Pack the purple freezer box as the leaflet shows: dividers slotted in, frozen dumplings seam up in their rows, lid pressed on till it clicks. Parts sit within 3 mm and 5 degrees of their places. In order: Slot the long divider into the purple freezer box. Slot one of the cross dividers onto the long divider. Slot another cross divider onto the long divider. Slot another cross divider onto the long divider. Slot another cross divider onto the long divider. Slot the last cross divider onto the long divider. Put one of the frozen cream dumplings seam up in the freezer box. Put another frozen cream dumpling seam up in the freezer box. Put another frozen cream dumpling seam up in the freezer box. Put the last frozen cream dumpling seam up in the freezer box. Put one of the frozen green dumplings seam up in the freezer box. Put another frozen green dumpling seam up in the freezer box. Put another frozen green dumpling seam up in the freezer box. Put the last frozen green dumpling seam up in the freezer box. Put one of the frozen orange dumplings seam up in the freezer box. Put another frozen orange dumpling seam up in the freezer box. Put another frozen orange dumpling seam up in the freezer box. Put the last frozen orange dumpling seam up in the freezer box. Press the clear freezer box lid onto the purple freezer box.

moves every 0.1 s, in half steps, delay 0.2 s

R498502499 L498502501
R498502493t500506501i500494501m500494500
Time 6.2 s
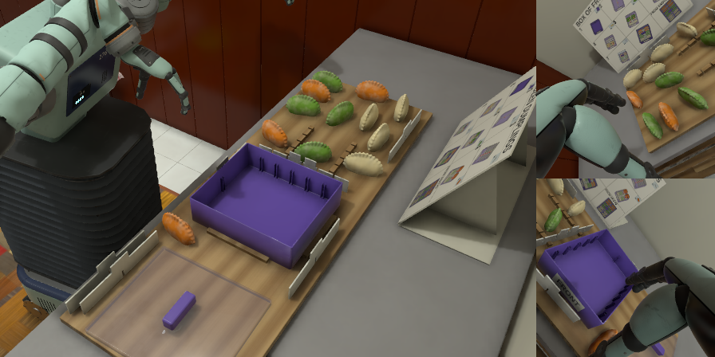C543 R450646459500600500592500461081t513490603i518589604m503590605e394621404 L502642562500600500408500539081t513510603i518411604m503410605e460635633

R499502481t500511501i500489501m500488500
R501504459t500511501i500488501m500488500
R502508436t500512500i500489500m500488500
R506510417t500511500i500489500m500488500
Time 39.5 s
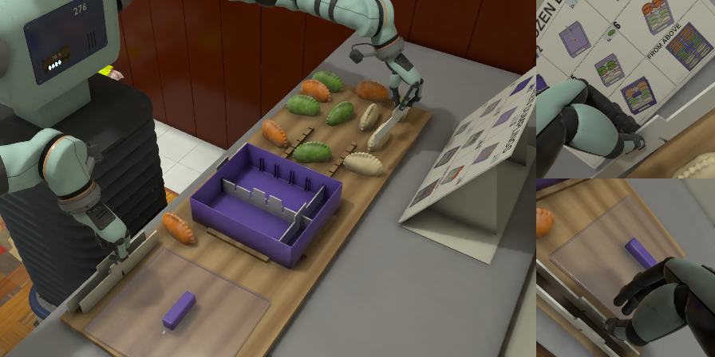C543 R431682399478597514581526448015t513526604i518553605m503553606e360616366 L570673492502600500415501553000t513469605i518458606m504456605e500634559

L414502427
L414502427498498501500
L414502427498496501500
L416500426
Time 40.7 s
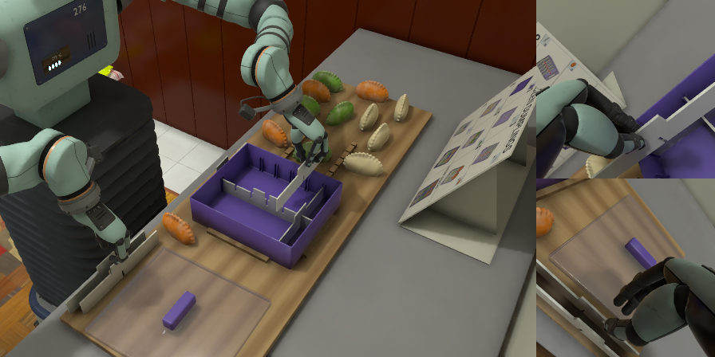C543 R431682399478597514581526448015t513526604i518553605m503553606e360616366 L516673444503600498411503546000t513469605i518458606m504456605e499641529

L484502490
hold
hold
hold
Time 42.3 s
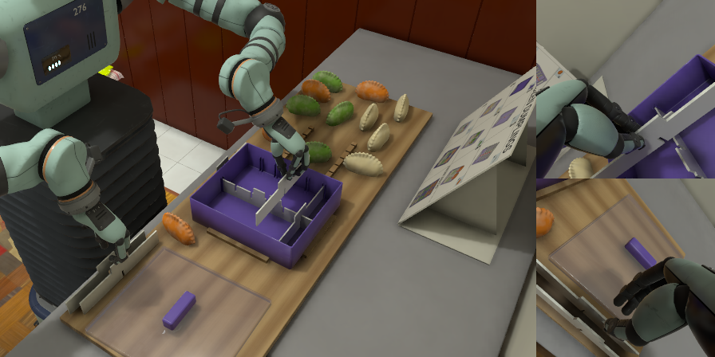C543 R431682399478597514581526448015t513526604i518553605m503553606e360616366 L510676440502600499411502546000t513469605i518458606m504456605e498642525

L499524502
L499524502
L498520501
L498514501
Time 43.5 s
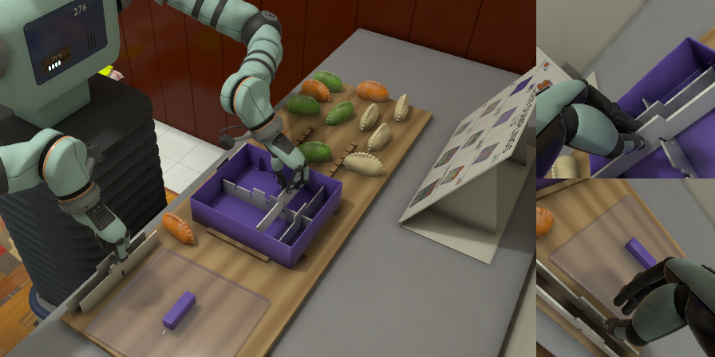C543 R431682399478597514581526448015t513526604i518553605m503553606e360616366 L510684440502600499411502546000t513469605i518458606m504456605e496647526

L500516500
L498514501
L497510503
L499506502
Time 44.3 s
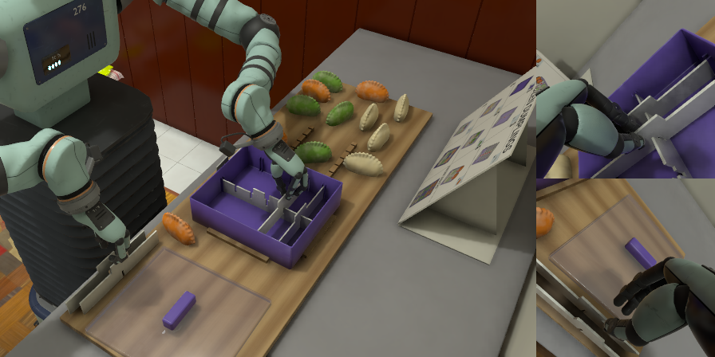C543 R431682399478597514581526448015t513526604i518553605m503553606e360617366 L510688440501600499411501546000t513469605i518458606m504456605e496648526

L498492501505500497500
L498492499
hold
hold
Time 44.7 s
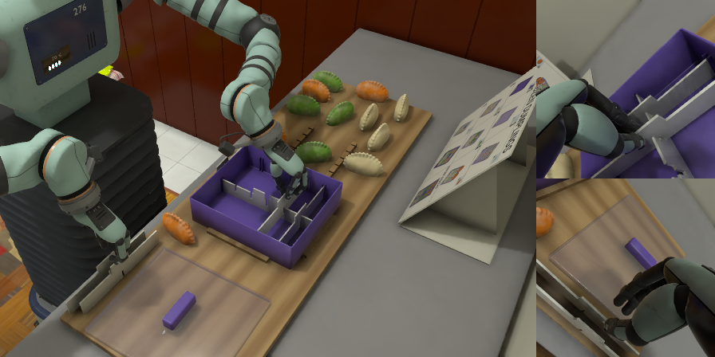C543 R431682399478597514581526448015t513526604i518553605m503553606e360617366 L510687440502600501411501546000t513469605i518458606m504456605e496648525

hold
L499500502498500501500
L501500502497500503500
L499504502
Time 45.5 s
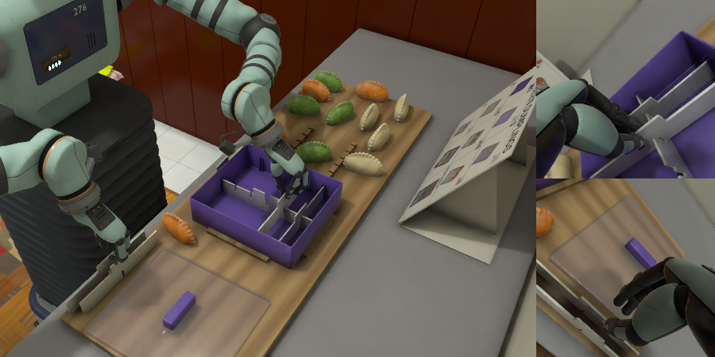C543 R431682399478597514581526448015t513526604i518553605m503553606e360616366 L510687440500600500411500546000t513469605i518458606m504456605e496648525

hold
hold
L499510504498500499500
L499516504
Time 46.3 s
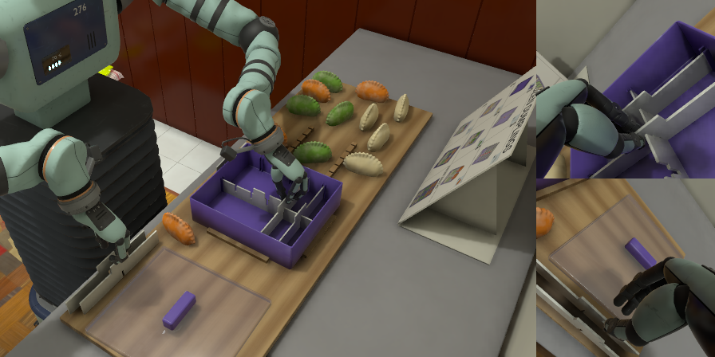C543 R431682399478597514581526448015t513526604i518553605m503553606e360616366 L510691440500600499411500546000t513469605i518457606m504455605e495650526

L498502501
Lt500502499i500498500m500498499
Lt500502500i500496501m500497500
Lt500506499i500491500m500494500
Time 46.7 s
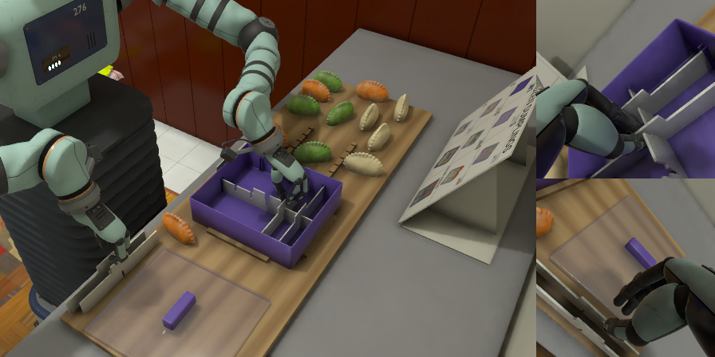C543 R431682399478597514581526448015t513526604i518553605m503553606e360616366 L510692440500600499411500546002t513470605i518457606m504454605e495650526

Li500489498m500494500
Lt500503500i500490499
Lt500499500i500495500
R500514500 L499492502t500499500
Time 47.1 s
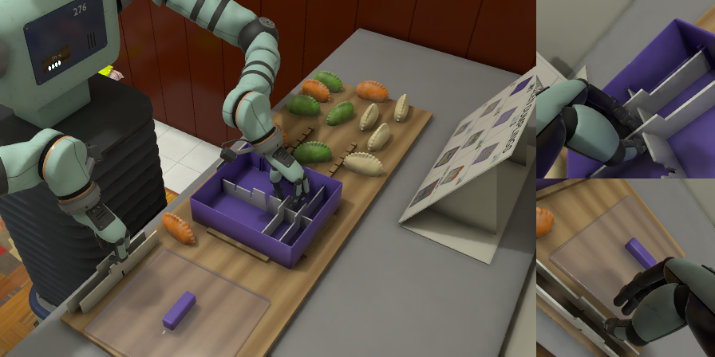C543 R431682399478597514581526448015t513526604i518553605m503553606e360616366 L510692440500600499411500546016t513475605i518447605m504448605e495650526

R502530499 L501478502i500501500
R500538500 L506462516500508500500
R499540502m500498499 L512452534502518501500e523464539
R499536504t500504500i500496500m500494499 L520460551502526501500
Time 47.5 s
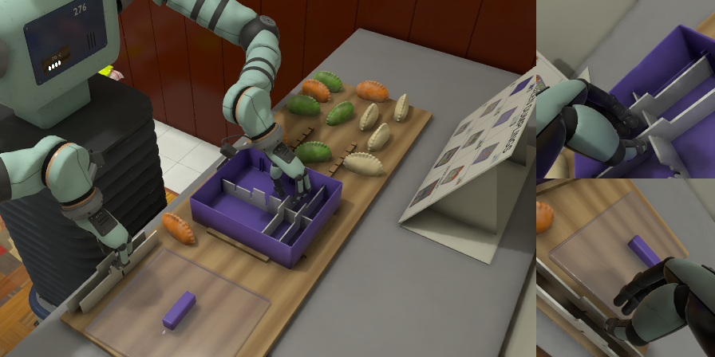C543 R432688399478597514581526448015t513526604i518553605m503553606e361620366 L511685442500600499413500550014t513474604i518447605m504447605e496648528

R499526504 L526478565500534500500
R499516502i500496500m500495500 L529490572500538500500
Rt500503500i500496500m500495500 L528492574500538500500
Rt500503500i500496500m500495500 L529494572500538500500
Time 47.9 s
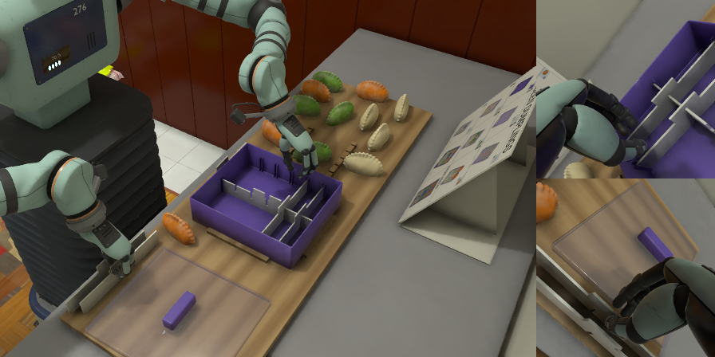C543 R432693399478597514581526448007t513529604i518549605m503547605e361624366 L516681454500600500426501568014t513474604i518447605m504447605e500642545

Rt499503500i500495500 L529496572502538501500
Rt499499500i500495500m501500500 L529496572501538502500
Rt500501500i500499500m501499500 L529496572499536502500
R498502501t500504499i500499499m500498499 L529496572500536500500
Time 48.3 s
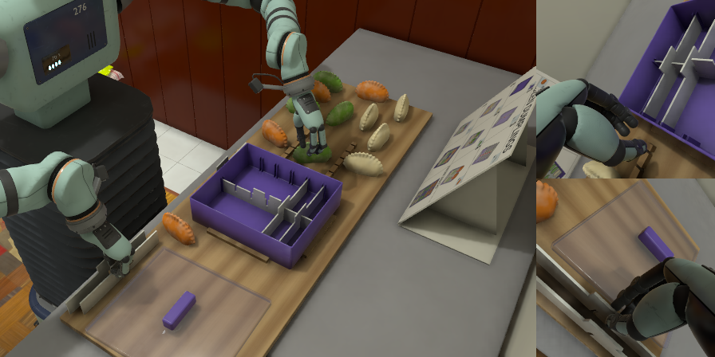C543 R432693399478597514581526448002t513530605i518545606m503544606e361624366 L522679469500600500449500586014t513474604i518447605m504447605e498637562

Rt501505499i500500499 L529496572500538500500
Rt501505499i500499499m500497499 L527494569500538500500
L526494565500536500500
Rt500504499 L522496551500528500500
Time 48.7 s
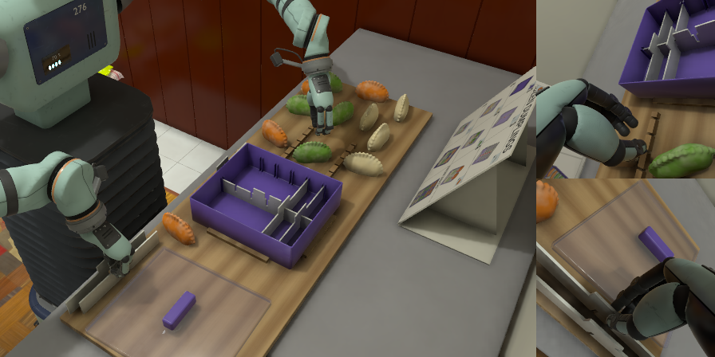C543 R432693399478597514581526448001t513531604i518544605m503544606e361624366 L530677486500600499478501598014t513474604i518447605m504447605e495632574

L514500535502520501500
Ri500498499 L505502520
hold
L498500501500500500500
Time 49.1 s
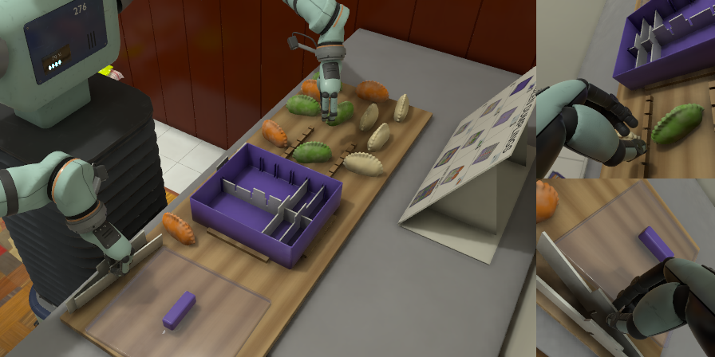C543 R432693399478597514581526448000t513531604i518545605m503543606e361624366 L533677493500600500490500600014t513474604i518447605m504447605e494631578

hold
hold
R498492501499500498500
R498480501497500495500
R499460502493500488500
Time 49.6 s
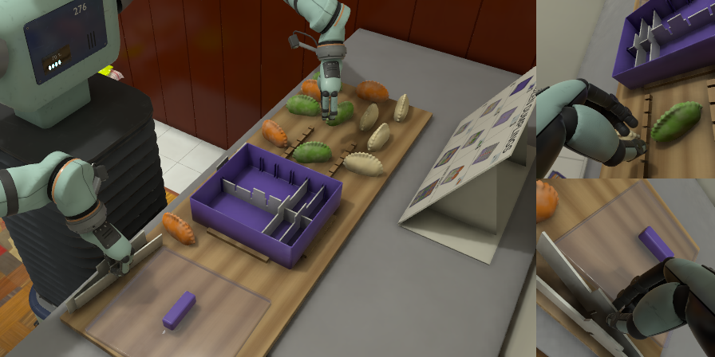C543 R432692399479597514581525448000t513531604i518545605m504543606e361623366 L532677493500600500490500600014t513474604i518447605m504447605e494631578

R501438504489500480500
R515426514485500477500
R536424528483498477500
R559444543487496480500
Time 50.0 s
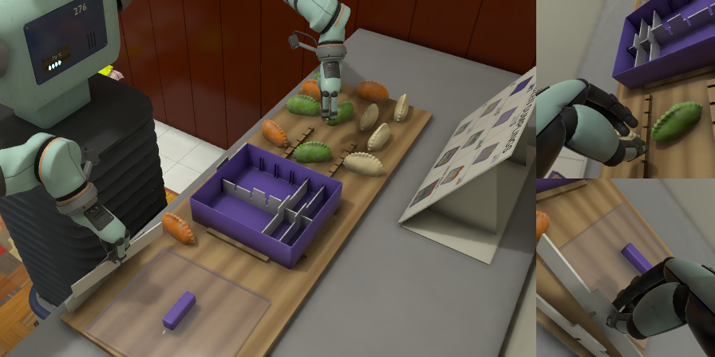C543 R434679400492599506584510446000t513531604i518545605m504543606e359618366 L532677493500600500490500600014t513474604i518447605m504447605e494631578

R577470552491496487500
R587488556494494492500
R588498559496494493500e612522523
R586502558498494493500
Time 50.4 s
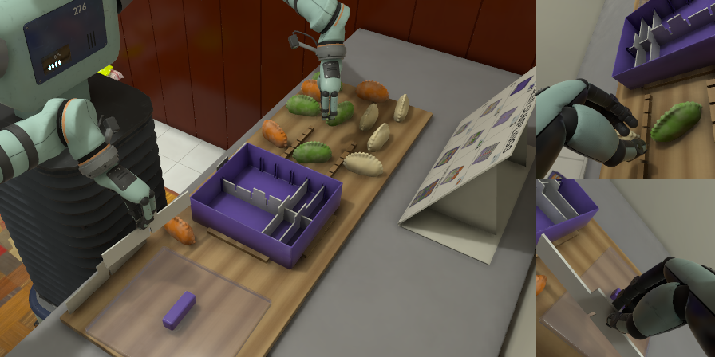C543 R450671410502600498586497449000t513531604i518545605m504543606e379622367 L533677493500600500490500600014t513474604i518447605m504447605e494631578

R586500558497494495500 L498500501
R588502559497494495500
R588502557496494493500
R588504557496494493500
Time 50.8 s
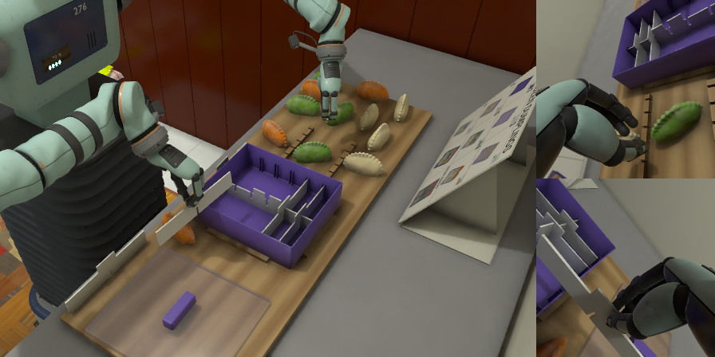C543 R470671423505600495588493453000t513531604i518545605m504543606e402626376 L533677493500600500490500600014t513474604i518447605m504447605e494631578

R587506556498494493500
R581510553498494493500
R573514546497494495500
R555514535499496496500
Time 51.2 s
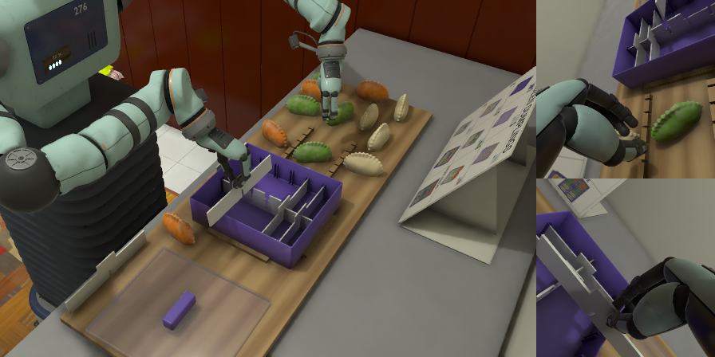C543 R490672435509599493589488457000t513531604i518545605m504543606e418629389 L533677493500600500490500600014t513474604i518447605m504447605e494631578

R534512521499498496500
R516508508
hold
hold
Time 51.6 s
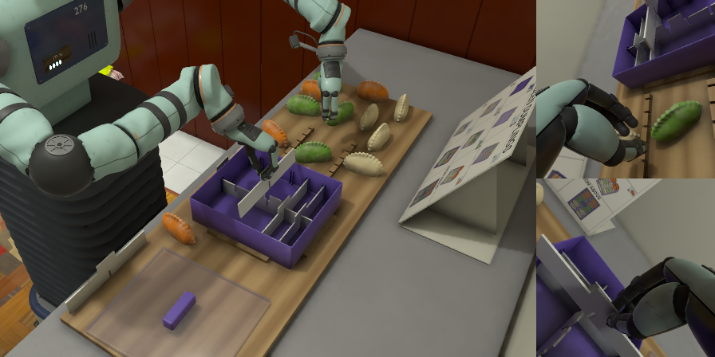C543 R499674440511599492590487458000t513531604i518545605m504543606e424631396 L533677493500600500490500600014t513474604i518447605m504447605e494631578

hold
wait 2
R497500497
hold
hold
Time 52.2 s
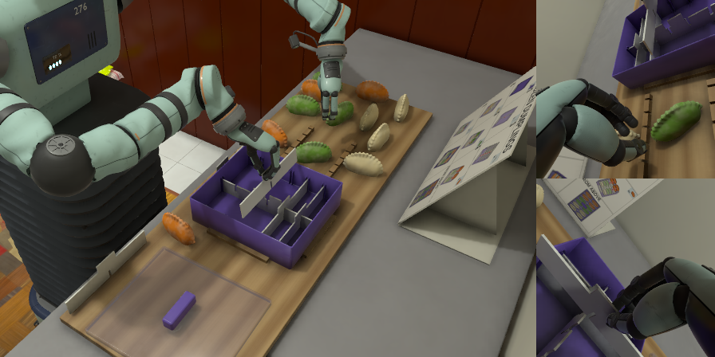C543 R499674440511599492590486458000t513531604i518545605m504543606e424631396 L533677493500600500490500600014t513474604i518447605m504447605e494631578

R498502499505498505500
R499502498511498513500
R497500497512500518500
R497502497510500517500
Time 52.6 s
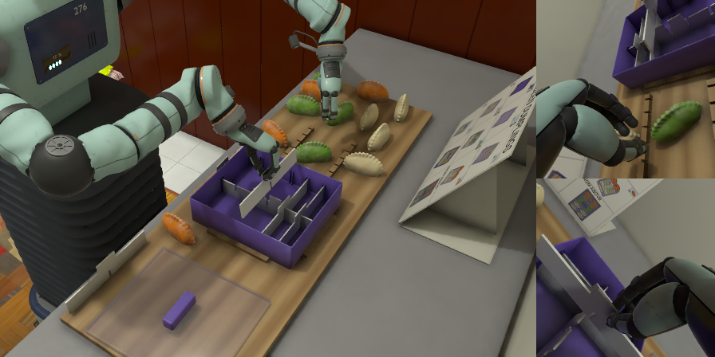C543 R499674440508600495591490459000t513531604i518545605m504543606e424631396 L533677493500600500490500600014t513474604i518447605m504447605e494631578

R498508499508500510500
R498514499
R498520499
R498524499
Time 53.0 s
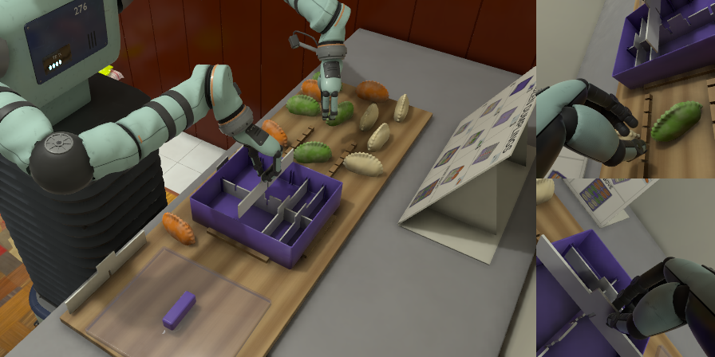C543 R499675440498600501591502459000t513531604i518545605m504543606e424631396 L533677493500600500490500600014t513474604i518447605m504447605e494631578

R496526501
R496524501
R498518499
R498514499
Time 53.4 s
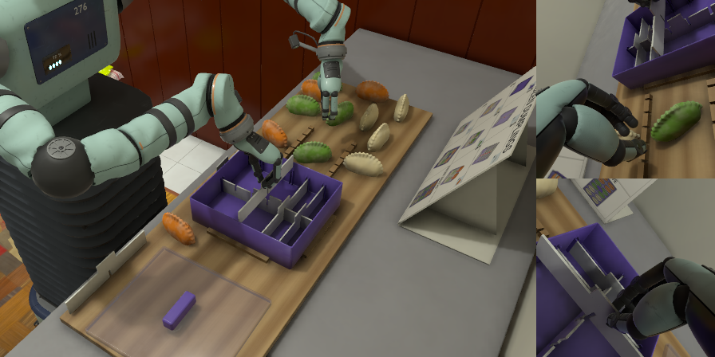C543 R498680440498600501591502459000t513531604i518545605m504543606e424634397 L533677493500600500490500600014t513474604i518447605m504447605e494631578

R498512499
R496510499
hold
hold
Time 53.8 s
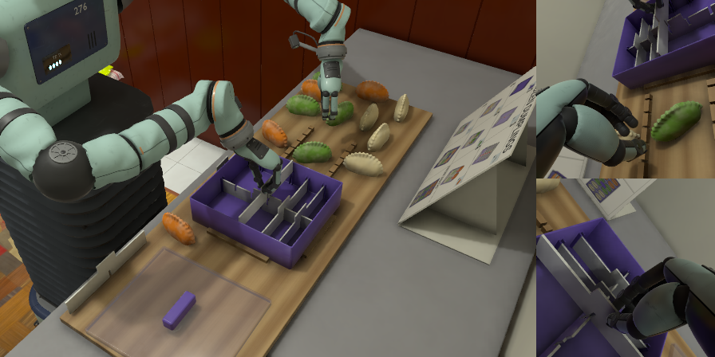C543 R498683440498600501591502459000t513531604i518545605m504543606e423635397 L533677493500600500490500600014t513474604i518447605m504447605e494631578

hold
R498502499502500501500
R500502500
R498508499502500501500
R498516499
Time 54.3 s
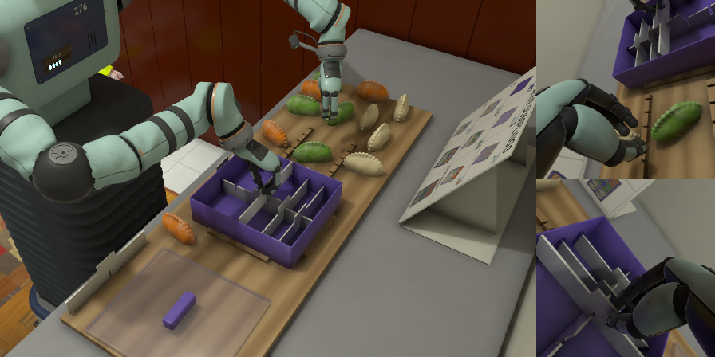C543 R499684440498600502591503459000t513531604i518545605m504543606e423635397 L533677493500600500490500600014t513474604i518447605m504447605e494631578

R498518499
R498516499
R498512499
R496510499
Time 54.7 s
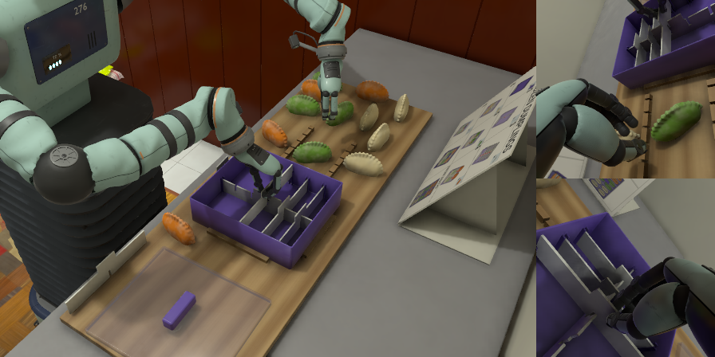C543 R499687440498600502591503459000t513531604i518545605m504543606e423637398 L533677493500600500490500600014t513474604i518447605m504447605e494631578

hold
hold
hold
R498508501
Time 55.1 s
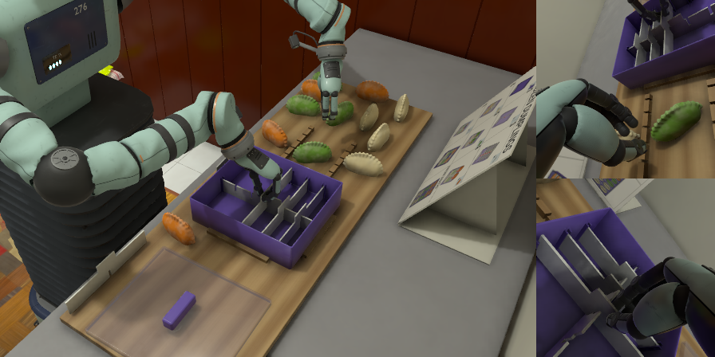C543 R498688440498600503591503459000t513531604i518545605m504543606e423638398 L533677493500600500490500600014t513474604i518447605m504447605e494631578

R498516499
R498516499e502500501
R498512499i500499500
R498508499t500501500m500499500
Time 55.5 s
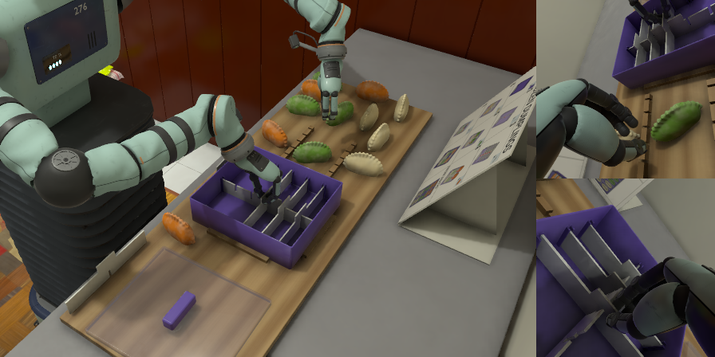C543 R499691440498600502591503459000t513531604i518545605m504543606e423639398 L533677493500600500490500600014t513474604i518447605m504447605e494631578

Rt500499500i500501500m500501500
Rt500498500i500502500m500502500
R498502501t500498500i500503500m500502500
Rt500497500i500504500m500503500
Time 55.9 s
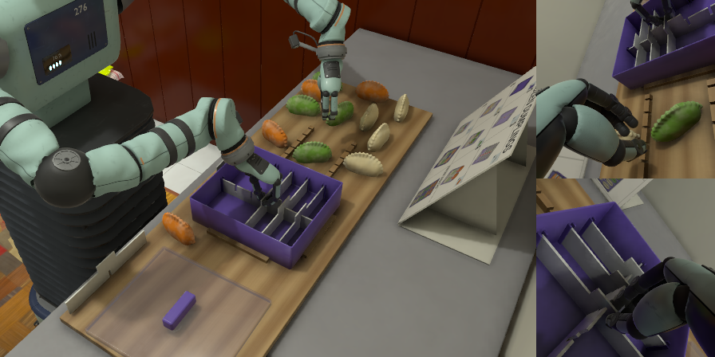C543 R499691440498600503591503459002t513530605i518545605m503544606e423639398 L533677493500600500490500600014t513474604i518447605m504447605e494631578

Rt500496500i500507501m500506500
Rt500497500i500509501m500508500
Ri500509501
R498496499i500508501 L496502499501504498500
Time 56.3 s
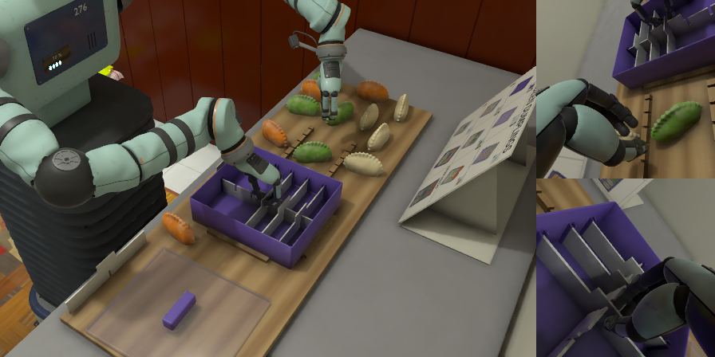C543 R498691440498600503591503459012t513526605i517550605m503551606e423639398 L533677493500600500490500600014t513474604i518447605m504447605e494631578

R498484499498498499500i501507501 L489502495501512498500
R494472498499492498500 L479502492501520498500
R481462493497482497500 L470502488503528497500
R471462486497472497500i500497500 L463504484503536495500
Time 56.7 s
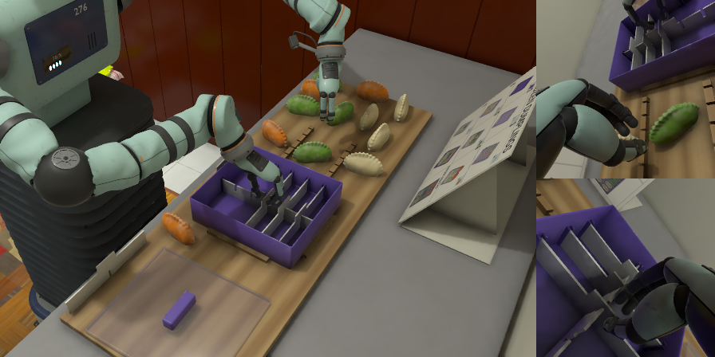C543 R498687440499600501593502463017t513526605i518558605m503553606e422637397 L530677492501600500501500600014t513474604i518447605m504447605e494631577

R468474481499464498500i500495500 L460504481503538495500
R468488481500462500500 L459502483503538495500
R465496483500462500500 L461502483503538497500
R465500483500462500500 L463504484503538497500
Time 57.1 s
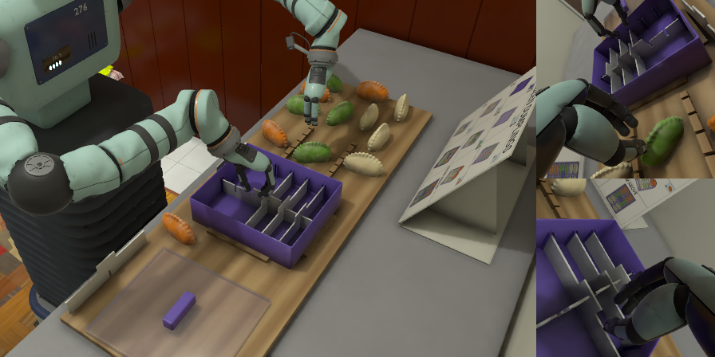C543 R492682437500600500599500485015t513526605i518554606m503553606e415634388 L523678489505600502526497596014t513474604i518447605m504447605e495633574

R467502483502462501500 L463504484503538495500
R465502483502462501500 L461504483503538495500
R466500481500462500500 L461504483503538497500
R465502483499462502500 L461504483503538497500
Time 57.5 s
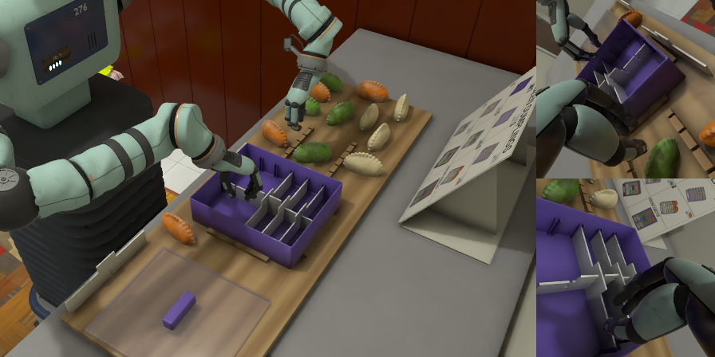C543 R485682433501600500599499514015t513526605i518553605m503553606e406633380 L515678485510600502553493585014t513474604i518447605m504447605e497635569

R467502483499462502500 L462504486503536495500
R467502483500462500500 L462504486503536495500
R467502483502462501500 L461504483503538495500
R465502483502460501500 L461504483503538497500
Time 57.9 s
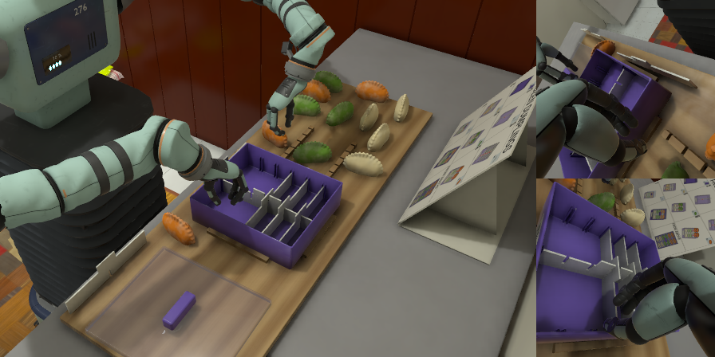C543 R477682429501600500589500545015t513526605i518553605m503553606e398631375 L506679481514599501577489563014t513474604i518447605m504447605e498636563

R465502483500460500500 L463504484503538497500
R467500485499462502500 L462504486503538495500
R467500485499462502500 L460504485503538495500
R467502483500462500500 L462504486503538497500
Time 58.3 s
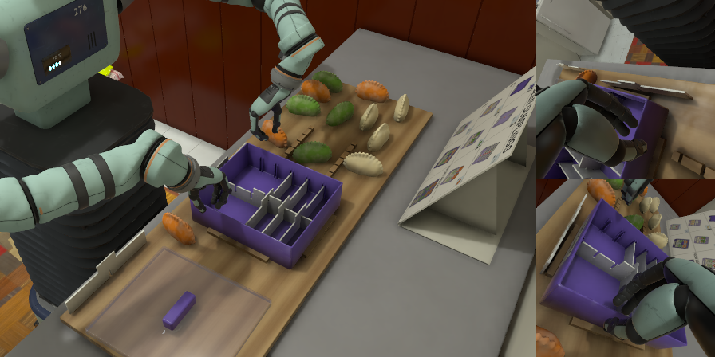C543 R470681425500600500572500569015t513526605i518553605m503553606e392630372 L498680478518598499591484538014t513474604i518447605m504447605e500637556

R467502483500462500500 L462504486503538497500
R467502483499462502500 L460504485503536495500
R465502483499462502500 L462504486503536495500
R467502485500462500500 L464504486503538495500
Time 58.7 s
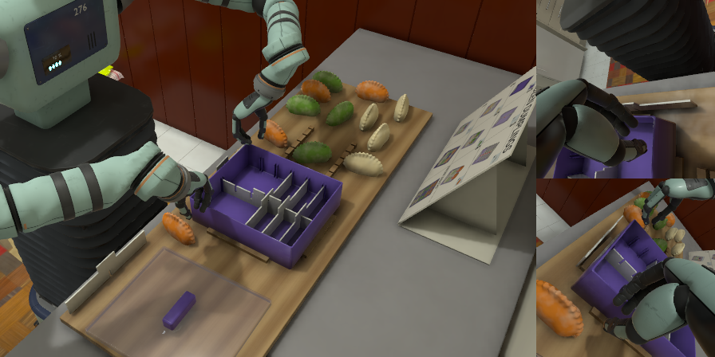C543 R463682421500600500552500585015t513526605i518553605m503553606e388630371 L491680475520598496597481514014t513474604i518447605m504447605e501637548

R467502485500460500500 L462504486503538495500
R467502483499460502500 L463504484503538497500
R467502483499462502500 L462504486503538497500
R467502485500462500500 L462504486503538495500
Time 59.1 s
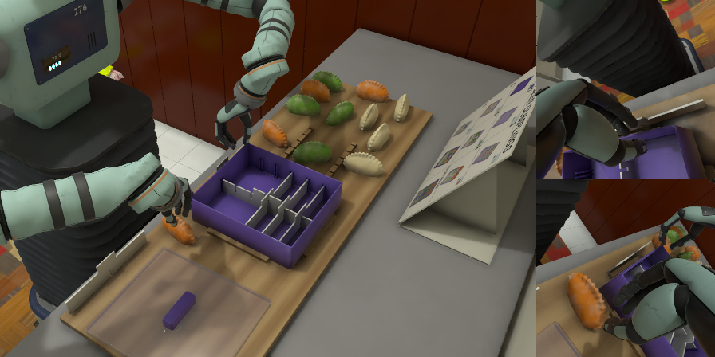C543 R455682417500600500521500598015t513526605i518553605m503553606e385631370 L482681471522597492595477481014t513474604i518447605m504447605e502637539

R467502485500462500500 L462504486503536495500
R467502483498462501500 L466504487501534496500
R467500485498462501500 L473504491501526498500
R469500485499462502500 L481502495502518499500
